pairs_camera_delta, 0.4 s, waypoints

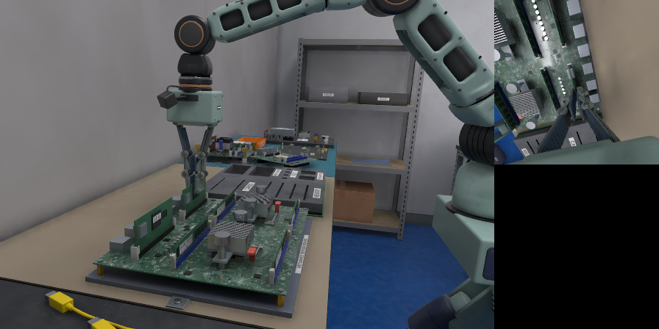R -105 36 737, -4 98 21, -97 -9 23, 5. Base. Camera 252, 3 -98 -21

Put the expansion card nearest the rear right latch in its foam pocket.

position x=+2 y=-50 z=-7 grip=-5
